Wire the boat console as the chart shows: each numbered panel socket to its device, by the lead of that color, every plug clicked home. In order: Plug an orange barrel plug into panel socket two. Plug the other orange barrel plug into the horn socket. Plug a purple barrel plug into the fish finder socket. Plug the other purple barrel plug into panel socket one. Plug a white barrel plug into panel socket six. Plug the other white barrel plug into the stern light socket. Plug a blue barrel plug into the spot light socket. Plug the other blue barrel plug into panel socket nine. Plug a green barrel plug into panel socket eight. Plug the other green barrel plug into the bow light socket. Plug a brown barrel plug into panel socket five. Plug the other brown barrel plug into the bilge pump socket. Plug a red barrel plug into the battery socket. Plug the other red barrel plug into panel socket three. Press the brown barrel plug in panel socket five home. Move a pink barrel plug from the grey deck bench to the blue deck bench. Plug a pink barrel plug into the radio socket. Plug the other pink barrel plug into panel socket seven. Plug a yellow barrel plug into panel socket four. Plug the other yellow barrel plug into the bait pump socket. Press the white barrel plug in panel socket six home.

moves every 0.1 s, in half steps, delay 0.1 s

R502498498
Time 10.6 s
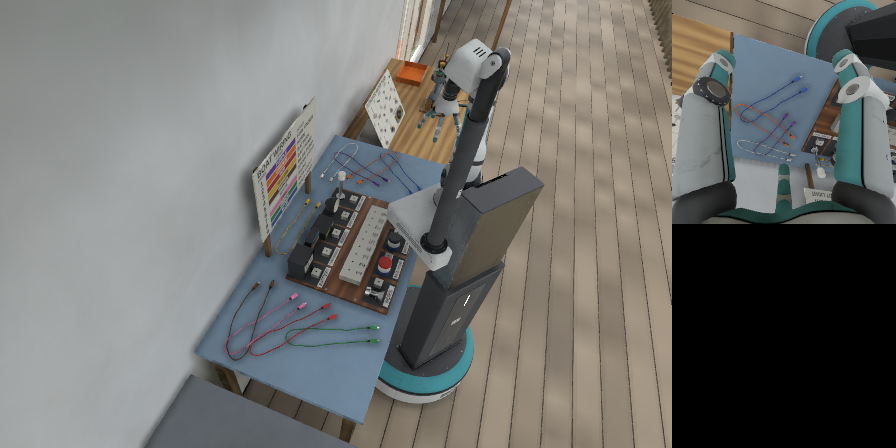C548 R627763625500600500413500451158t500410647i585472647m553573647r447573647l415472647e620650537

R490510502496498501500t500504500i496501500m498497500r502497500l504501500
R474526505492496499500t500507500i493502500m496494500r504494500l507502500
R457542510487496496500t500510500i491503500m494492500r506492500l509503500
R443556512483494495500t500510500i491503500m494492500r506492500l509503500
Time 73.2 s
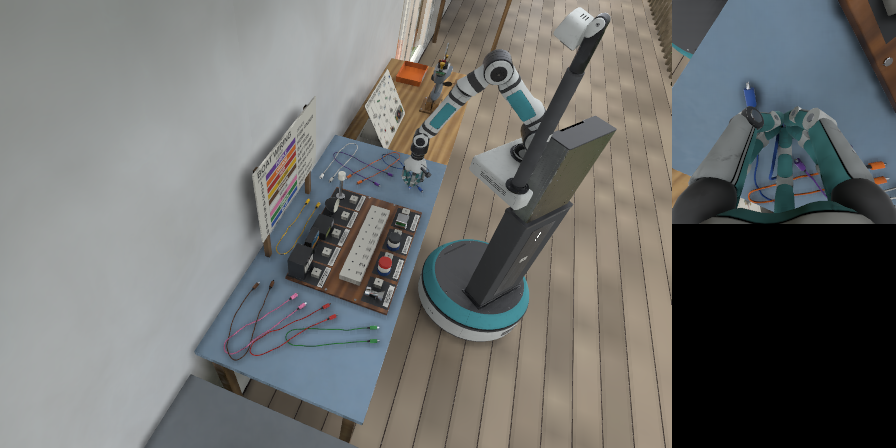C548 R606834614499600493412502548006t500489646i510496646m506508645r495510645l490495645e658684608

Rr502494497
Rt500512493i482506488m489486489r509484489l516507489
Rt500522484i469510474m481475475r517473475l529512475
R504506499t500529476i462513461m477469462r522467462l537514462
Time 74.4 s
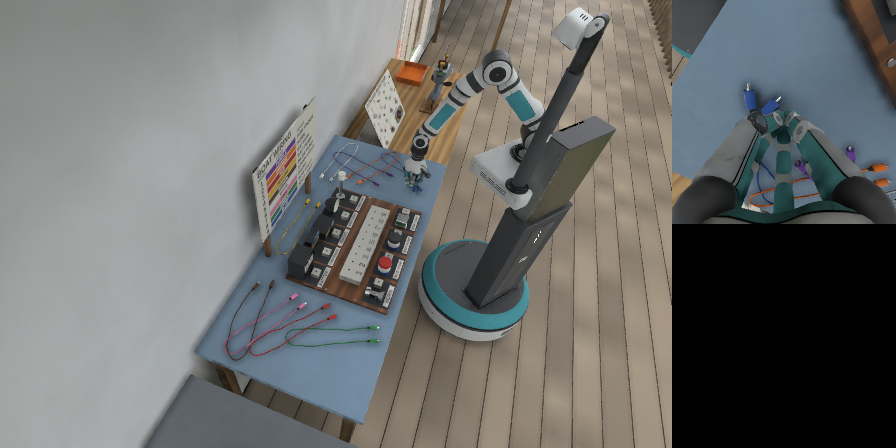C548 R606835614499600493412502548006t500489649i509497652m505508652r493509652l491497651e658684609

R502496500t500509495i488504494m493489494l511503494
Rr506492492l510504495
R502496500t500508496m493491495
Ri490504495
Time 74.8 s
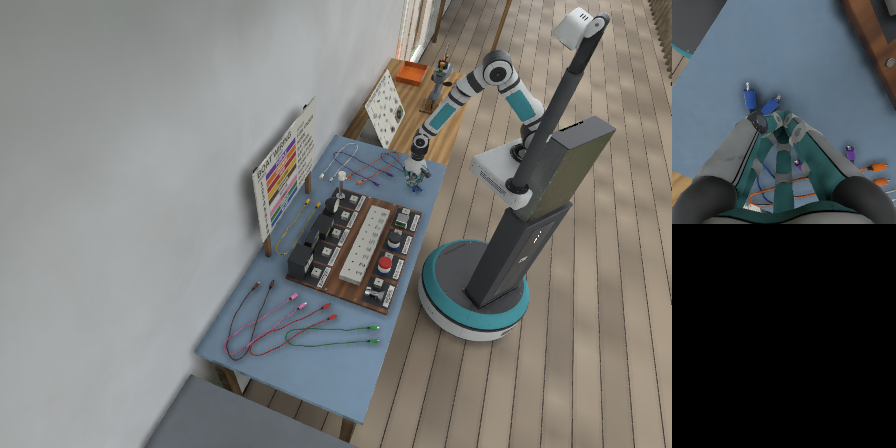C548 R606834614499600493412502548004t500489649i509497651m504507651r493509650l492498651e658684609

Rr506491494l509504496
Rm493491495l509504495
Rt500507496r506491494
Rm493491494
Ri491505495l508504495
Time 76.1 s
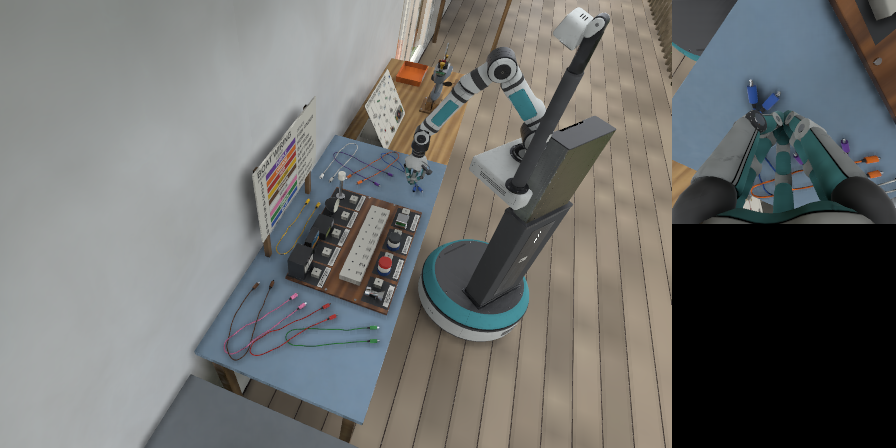C548 R606830614498600493412502548004t500489648i509497651m503507650r492509649l492498650e661681608

Rm493491495l506504496
Rt500505496i493504496m494491495
R489496504498506502500t500503497i495503497m495493497r505493495l504503497
R468494514493514505500t500496498i504500499m500501499r501500497l495501498
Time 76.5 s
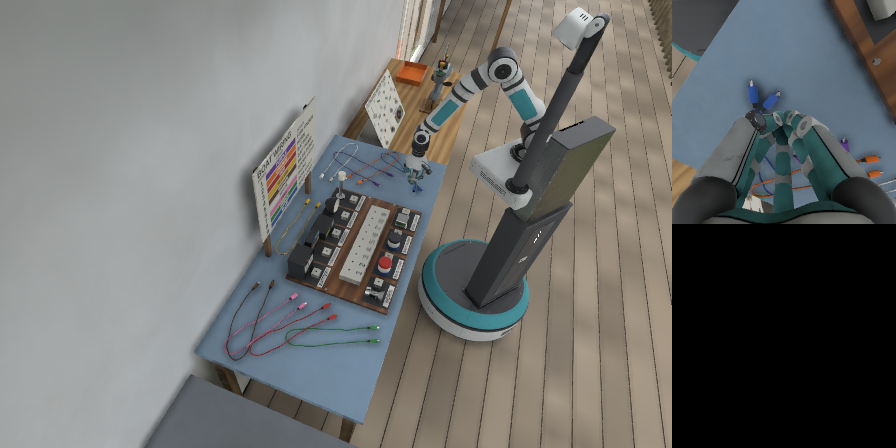C548 R606829614498600493413502549004t500489647i510497650m503506650r491509649l491497650e661681608

R449494522488524510500t500489499i514497497m506509497r496506497l486498497
R434496528482532513500t500488500i515497497m507509496r495508498l484497498
R428498529478536514500i511497498m508511496r497506499l487498499
R428498529476536515500t500497500i505498499m507509499l494498500
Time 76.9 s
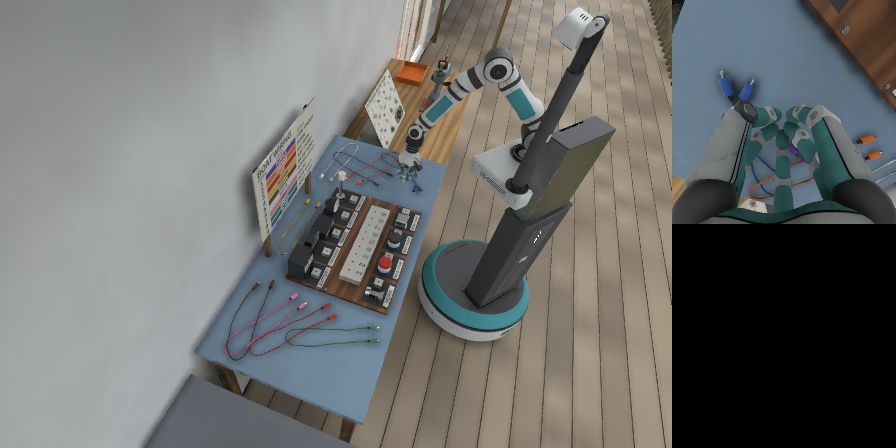C548 R593828618489598483424502565020t500478646i521495647m506511647r487515646l479496647e657685614

R428498529475538517500i501499500l499499500
R428498529473538519500t500501500i499500500l501499500
R428500529473536519500l502499500
R426500530475536521500i498500500m501500500
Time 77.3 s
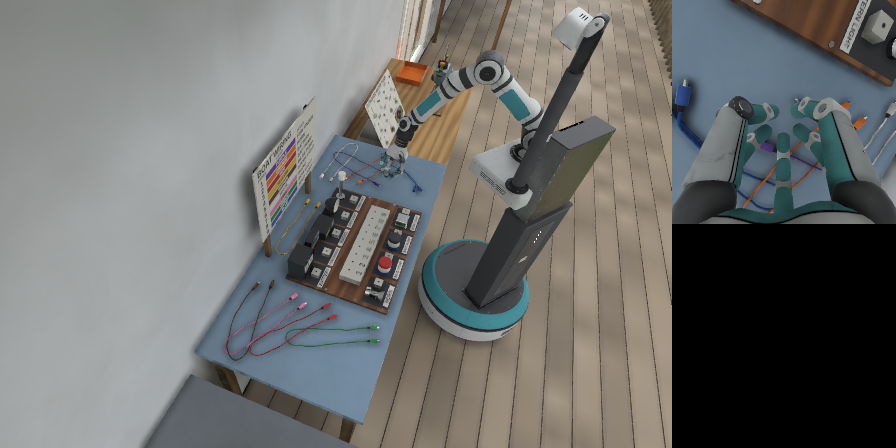C548 R578828624473592472442508581028t500477646i524493647m511517646r487517647l476494647e654690620

R428504527479532520500l502500500
R433508524481526518500t500501500r501500500
R449516520486518513500i499500500
R468526514491512508500
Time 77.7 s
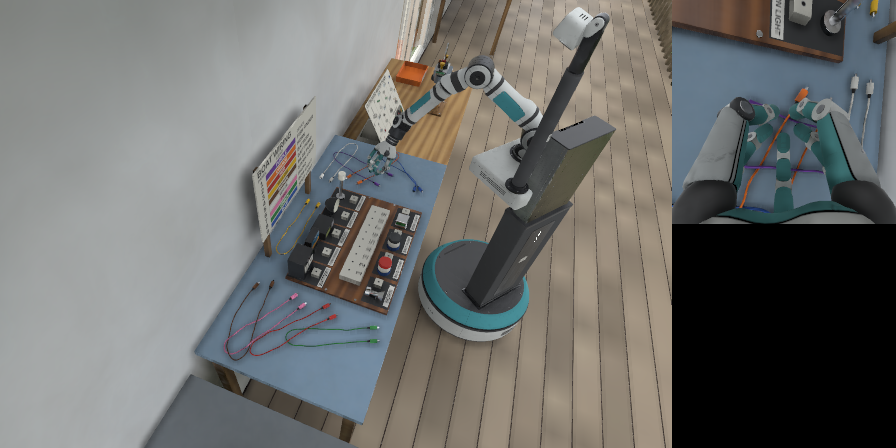C548 R559830630453581465463518591027t500478646i522493647m512517647r487517647l478494647e648702627

R487524504i499500500
R498510500498502502500i499500500m501500500l501499500
hold
hold
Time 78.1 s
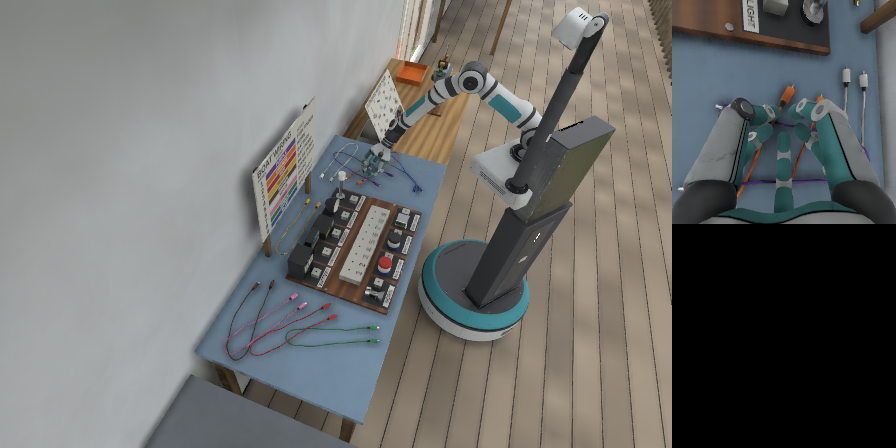C548 R556834631450579465466519592027t500478646i521493647m512517647r487517647l479493647e647705628

hold
hold
R502498498
hold
hold
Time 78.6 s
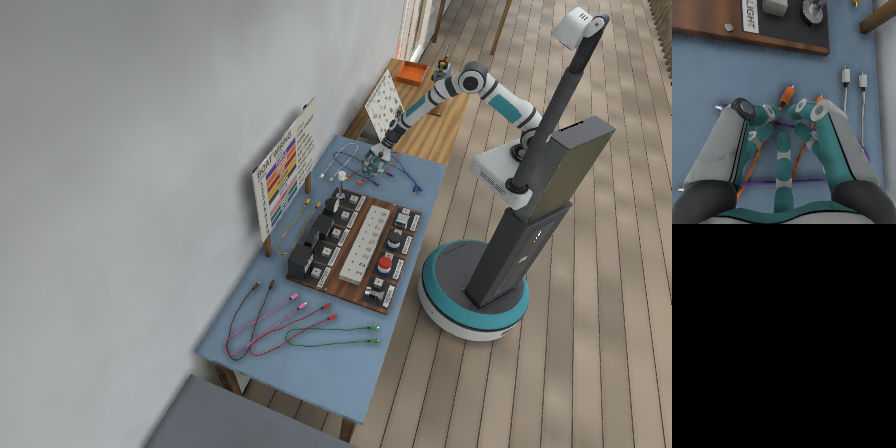C548 R556834631450579465466519592027t500478646i521493647m513517647r487517647l479493647e647705628

R501498496
R489502486500502502500
R475506474500504502500
R468512469
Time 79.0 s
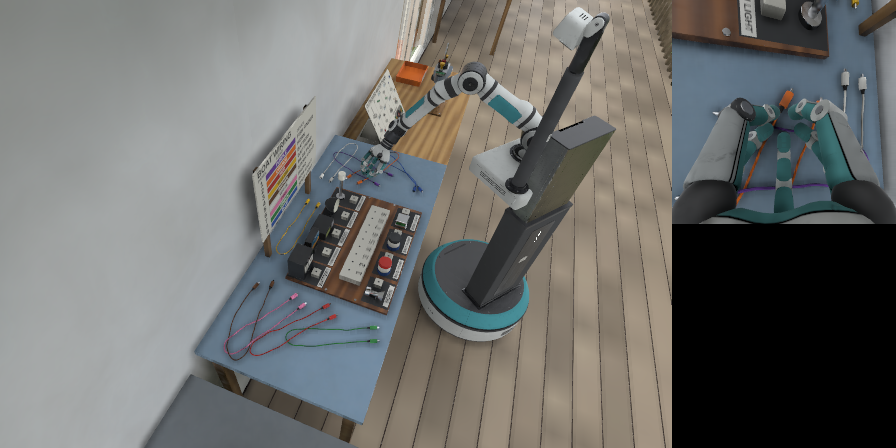C548 R554835629449579465466519592027t500478646i521493647m513517647r487517647l479493647e646706627

R470516471
R483518483
R493516493t500501500i498500500m499499500r501499500l502501500
R500512498t500505500i495502500m497496500r503496500l506502500
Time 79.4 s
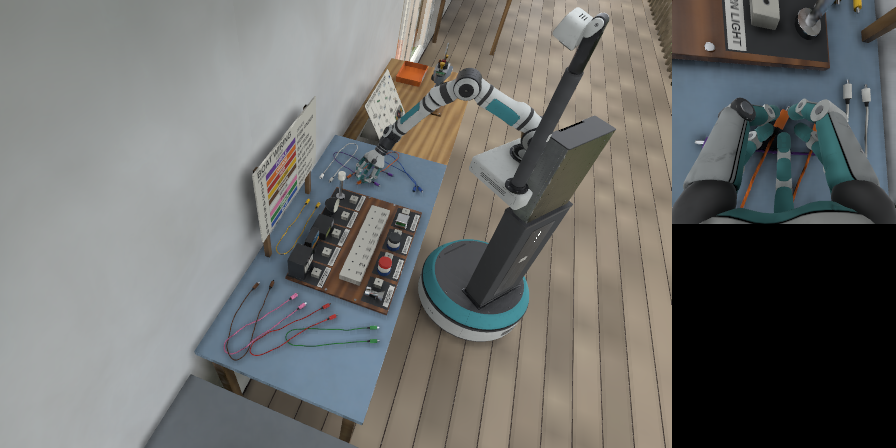C548 R548839624449579465467519592027t500478646i520493647m513517647r488517647l480493647e642711624

R502508498t500508500i492503500m495493500r505493500
Rt500505500i495502500m497496500r503496500l506502499
R504500499t500505500i494502499m497495499r500500499l501501499
Rt500501500i497501499m499498499r501497499l503502499
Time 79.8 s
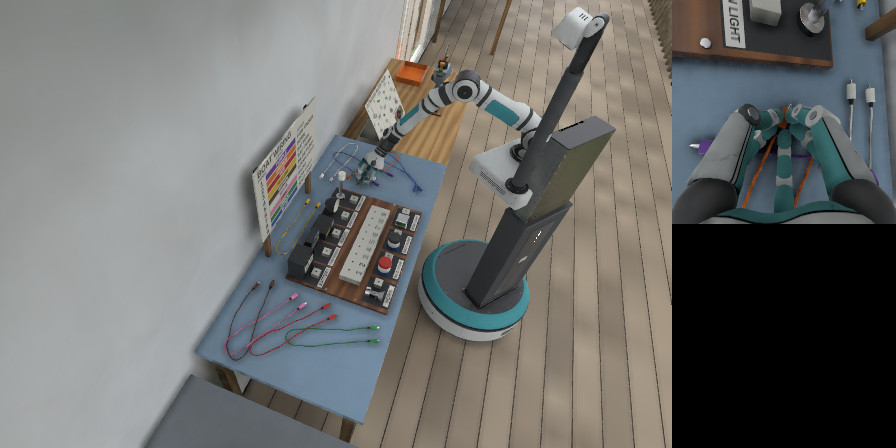C548 R548841624449579466467519592014t500486646i514496647m509512647r491514647l485494647e641712624

Rt500503498i494502497m496495497r504493497l507503497
R504498501t500504497i493502495m496494495r505491495l509504495
Ri494502496m496495496
Rt500503498i494502497m497495497r504492496l507505496
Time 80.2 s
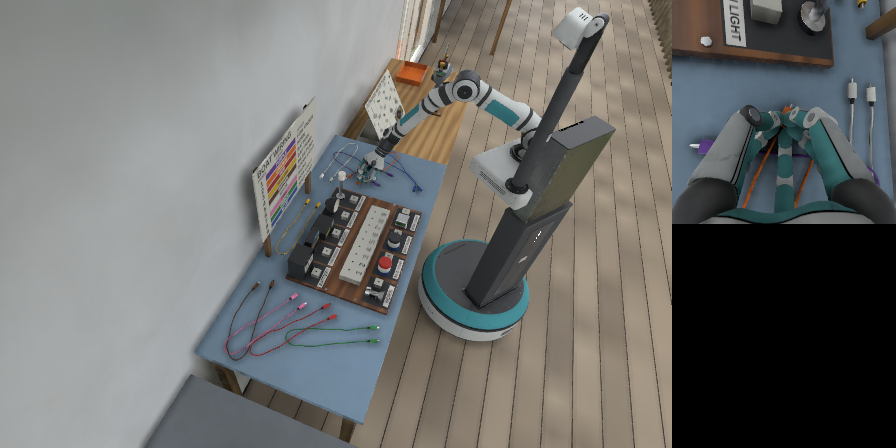C548 R548841624449579466467519592008t500488645i510497645m506509644r494512646l488494646e641712625

R504496499
Rt500503499
Ri495502497
hold
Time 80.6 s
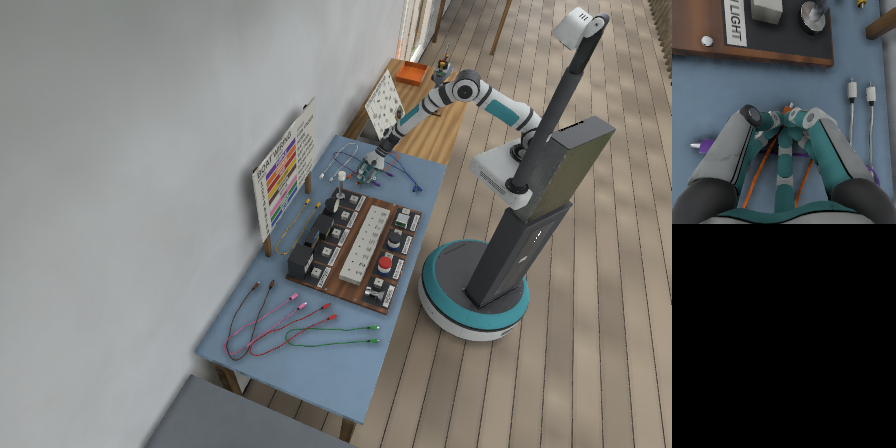C548 R548841624449579466467519592007t500488645i510497645m506509645r494511646l489494646e641712625

hold
Rm497495497
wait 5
R504496499
R504492499
R502486500
R500482500502496498500
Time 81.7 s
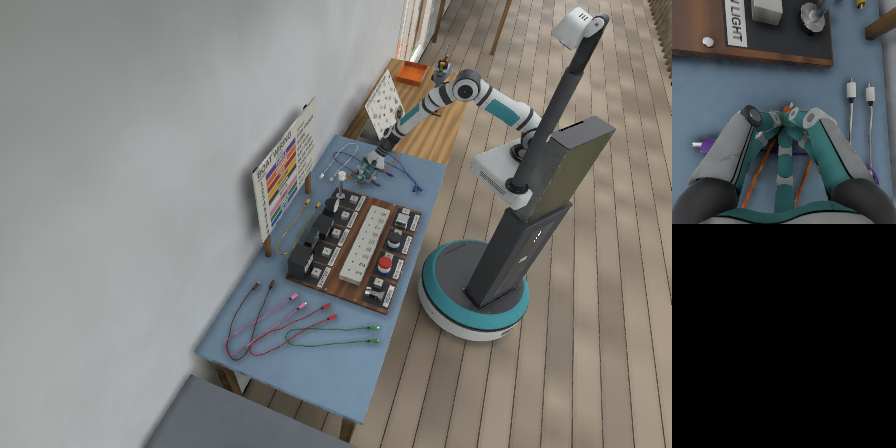C548 R548840624449579466467519592007t500488645i510497645m506509645r494511646l488494646e642711624

R499480504507482495500
R496480509515466491500
R494482509522458486500
R495484507529456480500
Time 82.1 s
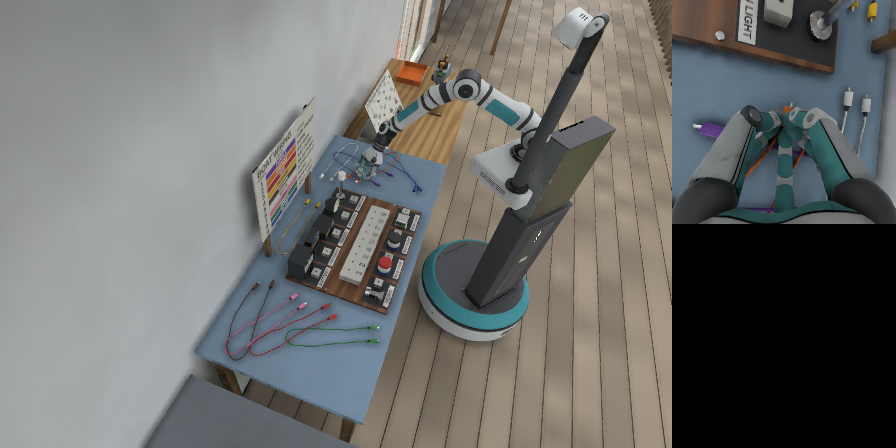C548 R547836626462585464448513585007t500488645i510497645m506509645r494511646l489494646e641712624

R495484505535458477500
R494484503540462476500
R495486497545464478500
R495488493547466479500
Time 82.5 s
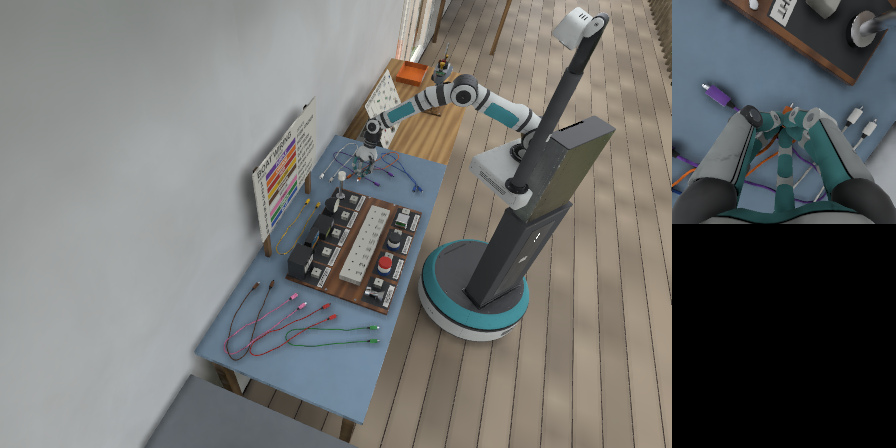C548 R547834627483597480429502570007t500488645i510497645m506509645r494511646l489494646e639714620

R496492489551470478500
R497494486553474480500
R499496482554474484500
R503498481556474486500
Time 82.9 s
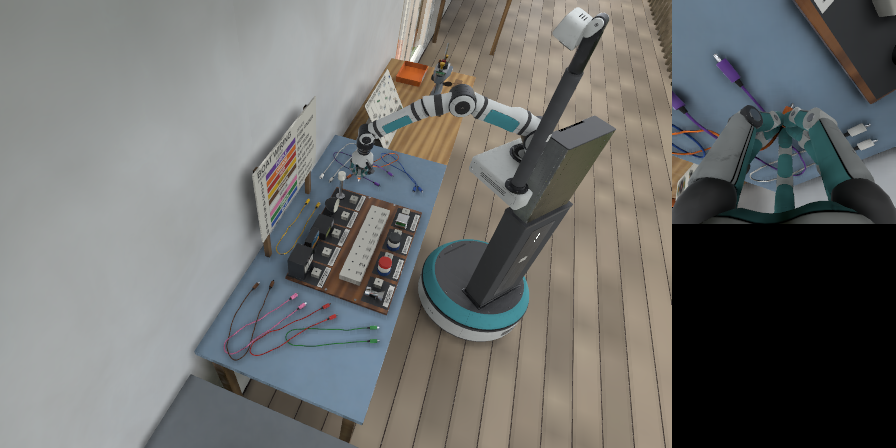C548 R546833626499599516415491551007t500488645i510497645m506509645r494511646l489494646e635719608

R504500479557476488500
R504506477557476490500
R506510477558476493500
R508510476554476496500
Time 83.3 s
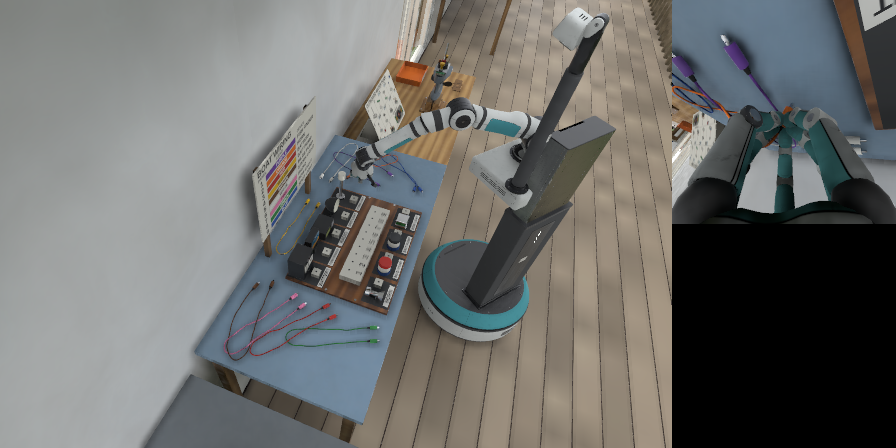C548 R546833623500584555406482528007t500488645i510497645m506509645r494511646l489494646e632725595

R507506484534484498500
hold
hold
R504500499
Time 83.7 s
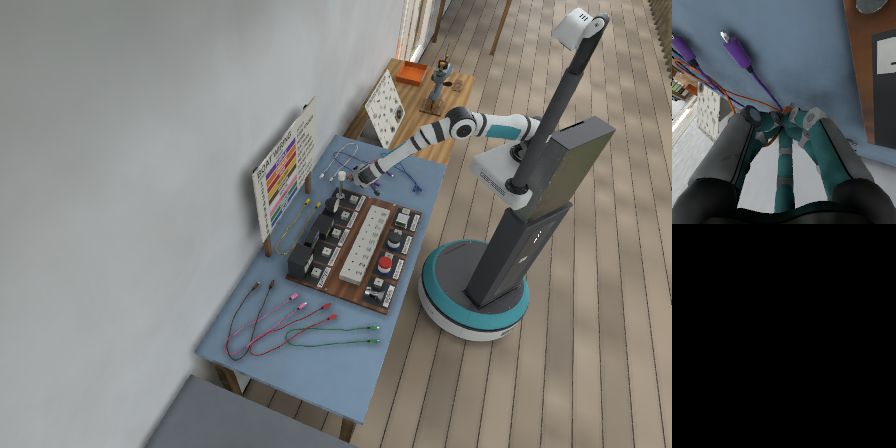C548 R546834622495571570404478515007t500488645i510497645m506508644r495512646l489494646e632729587

hold
hold
hold
hold
hold
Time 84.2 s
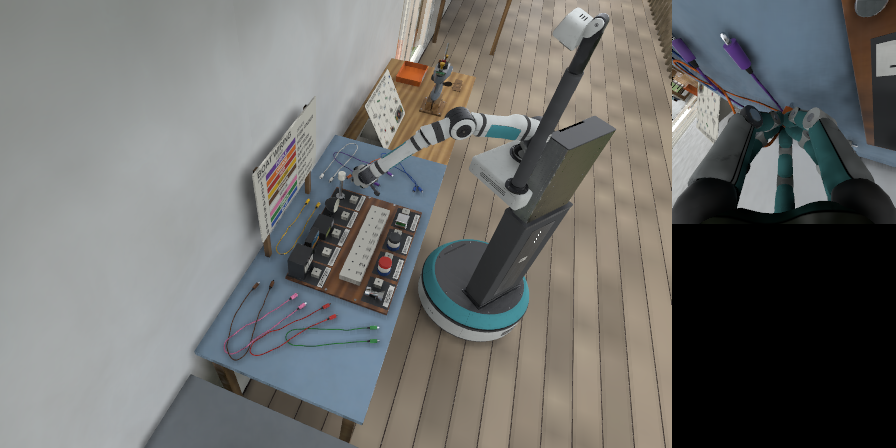C548 R546834621495571570404478515007t500488645i510496645m506508644r494512646l489494646e632730587

Rm497496498
hold
hold
hold
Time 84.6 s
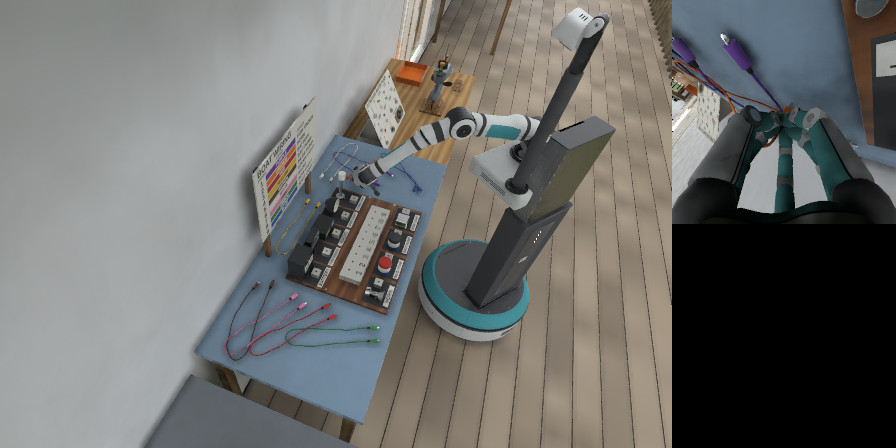C548 R546834621495571570404478515007t500488645i509496645m505508645r495511646l489494646e632730587

R502506498502500500500
R503514495504500501500m498496498
R504516489498500500500i496502498m499497498r502493497l505504497
R503510485488500500500t500502499
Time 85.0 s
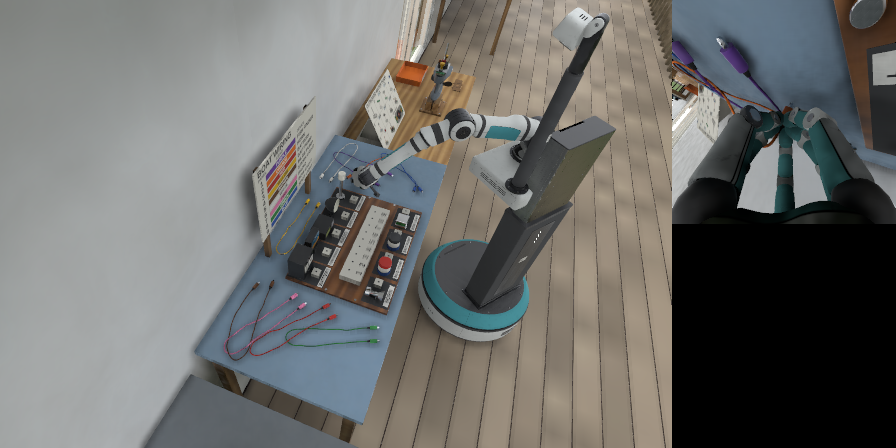C548 R546836621495570571404478515006t500488645i509497645m505508645r495511646l489494646e631732587

R504504487471500497500
R505500493457500496500r502493497
R505498503449500497500
R503496508449500497500i496501498l506504497
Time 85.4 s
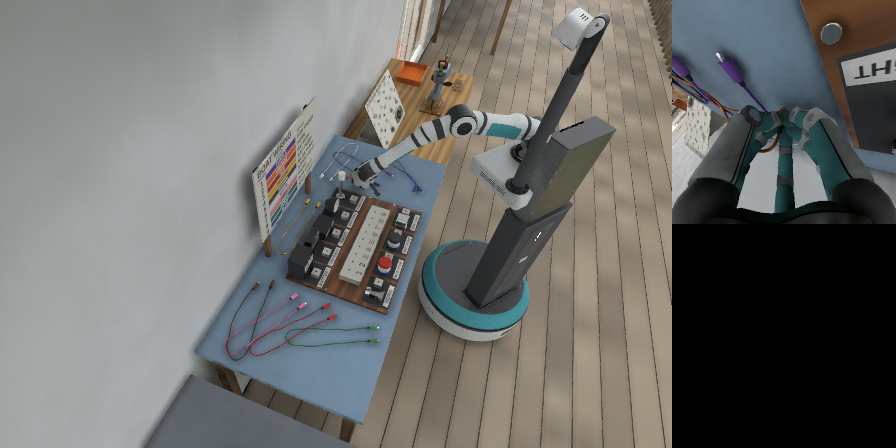C548 R546837618496582557403482519007t500488645i510497645m506508645r494512647l487494646e632727590

R502494512449500497500m498497498r502493496
R503494514448500495500
R503496516446500496500
R503496514447500498500
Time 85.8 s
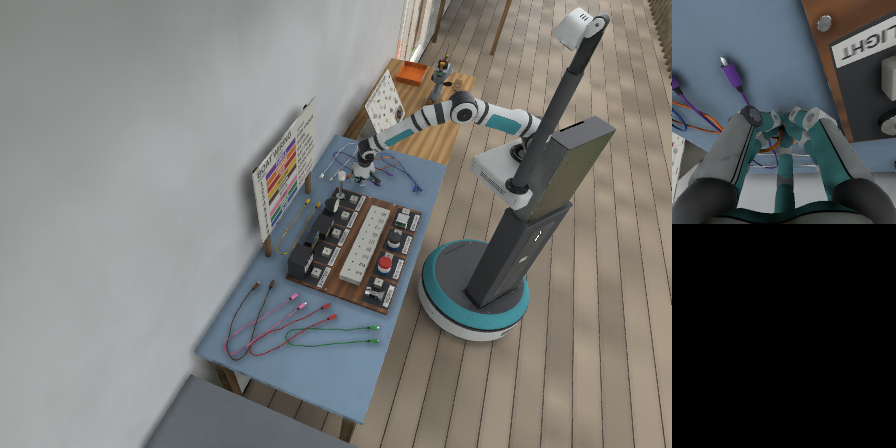C548 R546835619499598518403495524007t500488645i510496645m506508645r494512646l488494646e634720604

R503498514449500497500
R502498512455500498500r502494497
R502500510482500499500
R503502506511500502500
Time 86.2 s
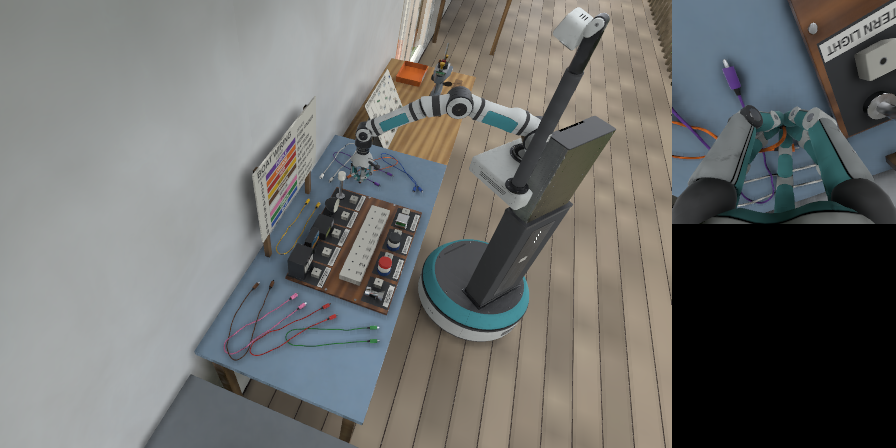C548 R546834621501599486403505524007t500488645i510496645m506508645r494511646l489494646e634724613

R504502497514500501500
R506502497506500501500
Rm498498499
Rr501496498
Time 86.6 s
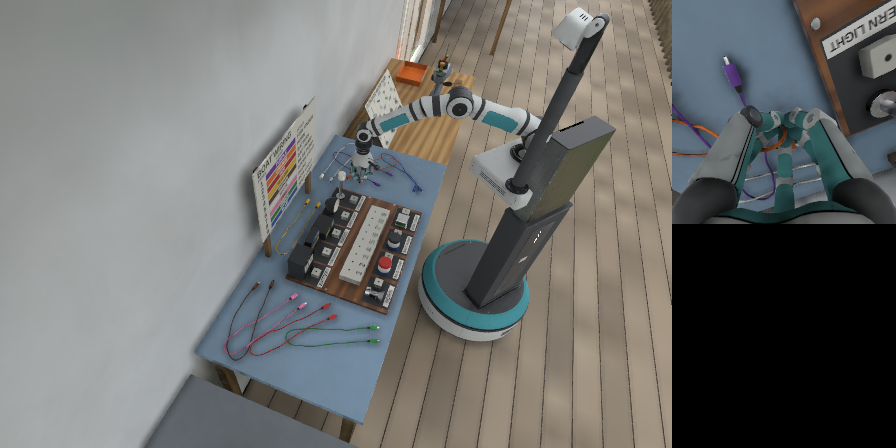C548 R546835621500600493403502525005t500488645i510497645m506508644r495510645l489495646e634722611

hold
hold
hold
hold
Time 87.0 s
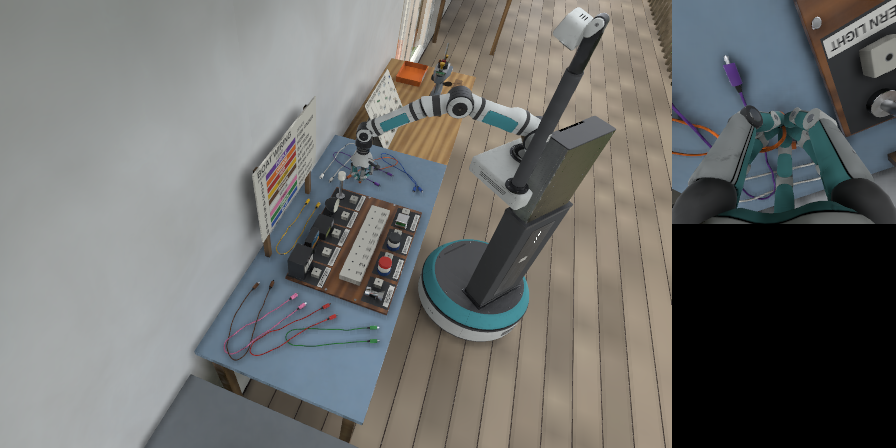C548 R546834621500600493403502525005t500488645i510497645m506508645r495509645l489495645e634722611

Rt500510494i485504490m491488491r508486490l515507490
Rt500517489i477507482m486481483r513479482l524510482
Ri477508481m486481482r514479481l524510481
Rt500516490i477508482m486481482r514479481l524510481
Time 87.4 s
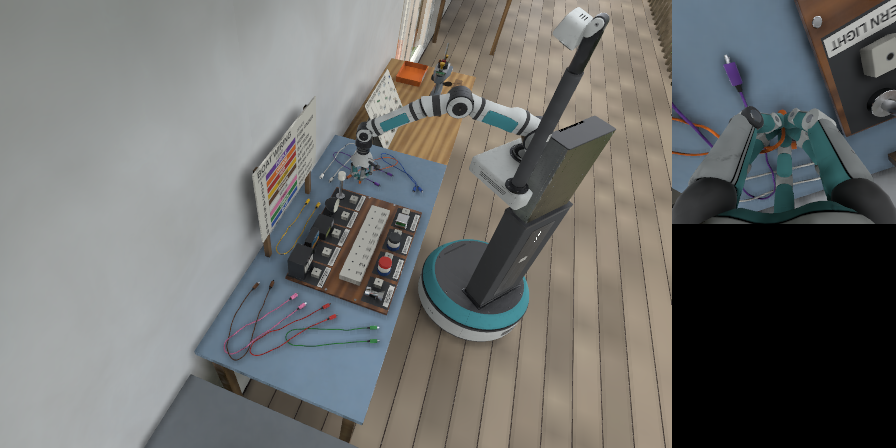C548 R546835622500600493403502525001t500491644i508497644m505506644r495508644l491495645e634722611

R504500497t500516489i476508481m485480481r515478480l525510480
R504498497t500517488i475508479m485479480r515478479l525511479
Ri474508478m484478479r516477478l526511478
R504496499t500518487i473509477m484478478r516476477l527511477
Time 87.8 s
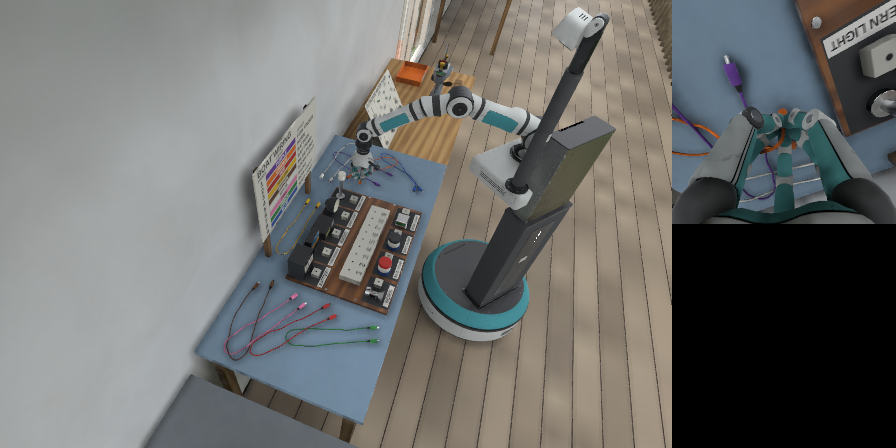C548 R546835621500600493403502525001t500491644i508497644m505506644r496508645l491495645e634722611

Rt500519486i472509476m483477476r517475475l528511475
hold
Rt500520485i471510474m482476474r517474473l530512473
Rt500521484i470510472m482475473r518473472l530512472
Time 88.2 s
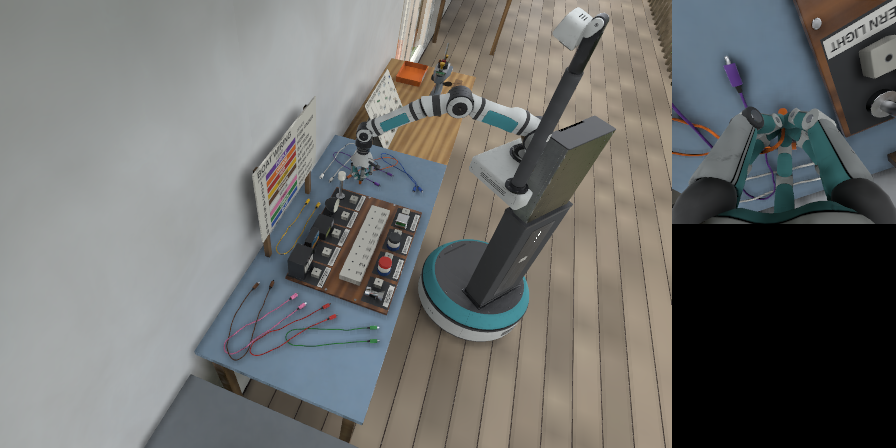C548 R546834621500600493403502524001t500491644i508497644m505506644r496508645l491496645e634722611

Ri469510471m481475472r518473471l531512471
Rt500522483m481474471r519472470l532512470
Ri468511469m480473470r519471469l533512469
R502494500t500523482i467511468m480473469r520471468l533513468
R502488500t500524481i466511467m479472468r520470466l534513466
R502480500t500524480i466511466m479472467r520470465l535513465
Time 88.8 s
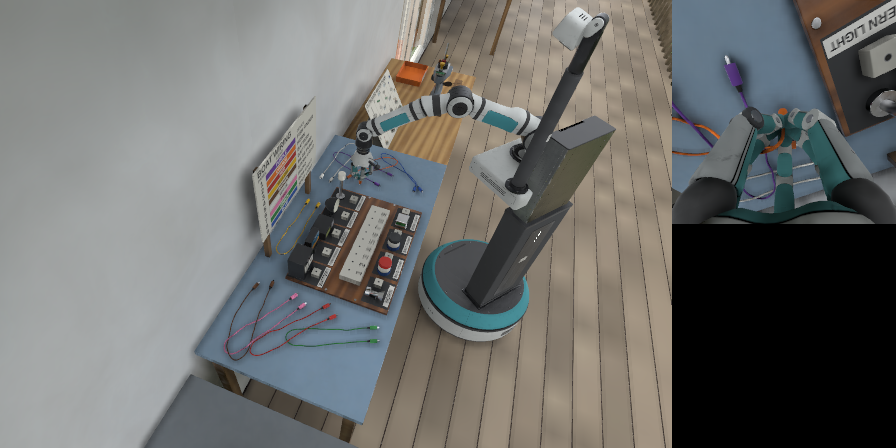C548 R546834621500600493403502524001t500492644i508497644m505506644r496508645l491496645e634722611

R504472499t500525480i465512465m479471466r521469464l536513464
R504476499t500525479i464512463m478471464r521468463l536513463
hold
hold
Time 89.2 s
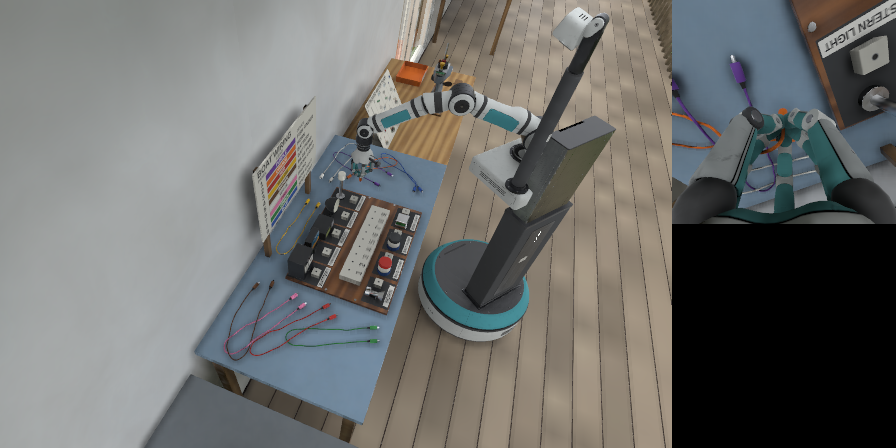C548 R546830621500600493403502524001t500492643i508497644m505506644r496508645l491496645e635719611

R502492500
R504464499500500502500
R504430499501500506500
R510402508503502508500
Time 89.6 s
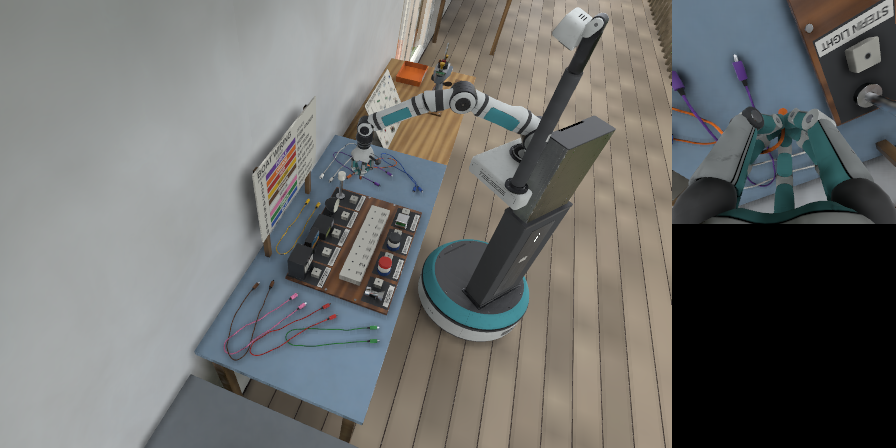C548 R546822621498600493403500525001t500492643i508497644m505506644r496508645l491496645e637713611

R516388519504506509500
R522380533502508510500
R528378542502508510500
R533378547502510512500
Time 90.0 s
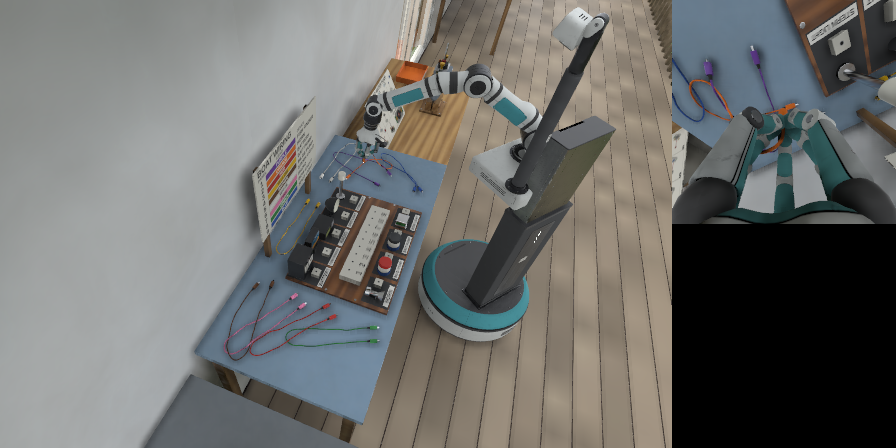C548 R549800627491600495404493529001t500492643i508497644m505506644r496508645l491496645e645699611

R533378549504510511500
R533378547504510513500
R533378547505510515500
R531378545505510515500
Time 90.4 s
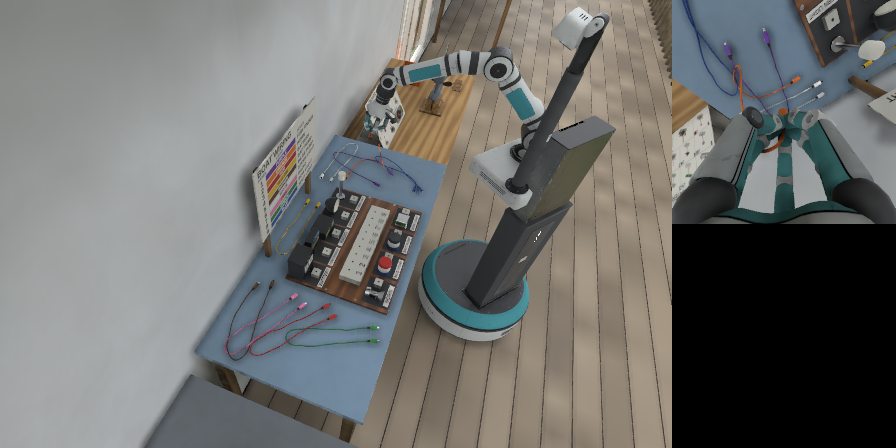C548 R555774638480598499408482536001t500492643i508497644m505506644r496508645l491496645e660683613

R528376544505510515500
R523374536508508519500
R515372526508506521500
R498370511508504523500
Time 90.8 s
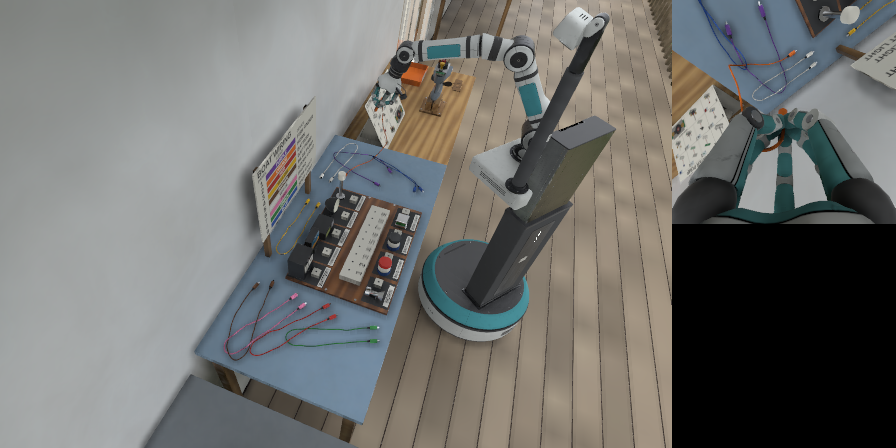C548 R560746647467594505414468540001t500492643i508497644m505506644r496508645l491496645e675672612

R481372497508500523500
R466378482508496523500
R458386473508494523500
R460398473508494523500
